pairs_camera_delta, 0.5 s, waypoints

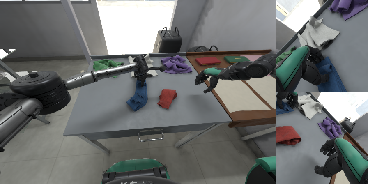R 329 -28 503, -1 64 77, -27 -74 61, 45, tips 15 17 124, 21 76 125, 4 76 125, -13 77 121, -28 79 109. L 28 -65 637, -2 66 75, -1 75 -66, 46, tips 15 -16 124, 21 -77 125, 4 -77 125, -12 -78 121, -28 -80 109. Base. Head -5 42. Camera 1267, 1 -63 -77

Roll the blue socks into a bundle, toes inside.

R: position x=+0 y=-1 z=+1 thumb thumb_x=+0 thumb_y=+0 thumb_z=+0 index index_x=+0 index_y=+0 index_z=+0 middle middle_x=+0 middle_y=+0 middle_z=+0 ring ring_x=+0 ring_y=+0 ring_z=+0 little little_x=+0 little_y=+0 little_z=-1 | L: position x=-1 y=+6 z=+0 rotation rx=-0.3 ry=+0.0 rz=+0.1 grip=-12 thumb thumb_x=+0 thumb_y=-5 thumb_z=+0 index index_x=+0 index_y=+7 index_z=+0 middle middle_x=+0 middle_y=+8 middle_z=+0 ring ring_x=+0 ring_y=+8 ring_z=+0 little little_x=+0 little_y=+8 little_z=+0 | head pan=-0.1 tilt=+0.1
